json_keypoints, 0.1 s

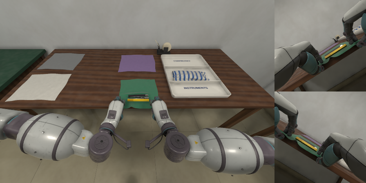R 566 -91 810, 66 9 -75, 74 8 66, 11, tips 22 42 153, 30 73 155, 6 73 155. L 565 90 810, 66 -6 -75, -74 7 -67, 10, tips 21 -43 154, 30 -73 155, 6 -75 155. Base. Head 0 49. Camera 233 0 1322, 66 0 -75, 0 -100 0
{"right": {"points": [486.6, -101.3, 899.7, 554.3, -92.2, 799.9, 577.0, -89.8, 820.2], "thumb": [21.8, 41.7, 153.4], "index": [29.6, 72.5, 155.1], "middle": [6.2, 72.7, 154.6]}, "left": {"points": [485.7, 97.5, 899.7, 554.1, 91.5, 800.2, 576.6, 89.3, 820.4], "thumb": [21.4, -43.3, 153.5], "index": [29.5, -73.1, 155.0], "middle": [6.3, -74.9, 154.7]}, "base": [0.0, 0.0, 0.000], "head": [0.003, 0.849]}

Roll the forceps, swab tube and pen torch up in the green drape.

{"right": {"points": [486.9, -101.2, 903.8, 557.8, -91.8, 806.8, 574.3, -90.0, 821.6], "thumb": [21.4, 46.7, 153.4], "index": [29.6, 67.1, 155.0], "middle": [6.2, 68.2, 154.6]}, "left": {"points": [486.1, 97.7, 903.7, 557.8, 91.3, 807.0, 574.1, 89.7, 821.7], "thumb": [21.4, -47.9, 153.4], "index": [29.5, -67.6, 155.0], "middle": [6.3, -69.8, 154.7]}, "base": [0.1, 0.0, 0.000], "head": [0.004, 0.848]}
